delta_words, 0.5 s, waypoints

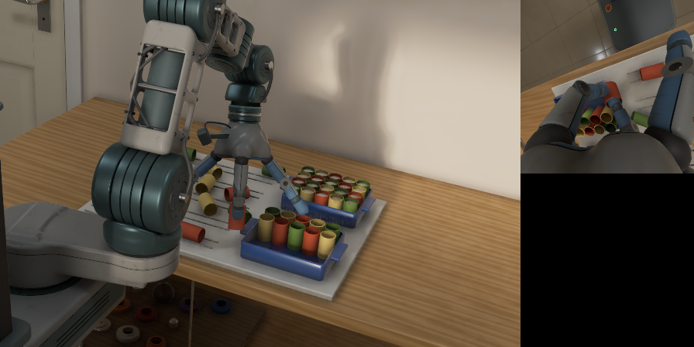R 18 662 1190, 1 95 -31, -1 31 95, 0, tips 0 -9 158, 116 0 145, 0 10 157, -117 0 144. Base. Camera 764, 4 44 90, 100 -9 0

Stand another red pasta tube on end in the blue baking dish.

R right 25 up 11 tipaway 13 ccw 17 tipleft 2t500502499i500500500m500497499r498500499 B500500500
